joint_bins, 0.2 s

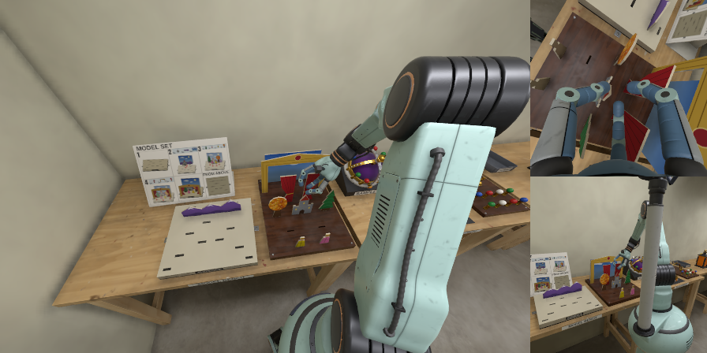R joints 38 24 108 38 64 -47, 409 -158 180, 16 53 -83, 97 -26 2, 29, tips 0 -23 146, 19 11 147, -20 11 146. Torso joints 319. Base. Camera 43 177 700, 65 -28 -70, -39 -92 0

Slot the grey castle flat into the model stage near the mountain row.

130 133 129 129 124 123 53 128 128 128 128 128 128 128 128 128 128 128 128 128
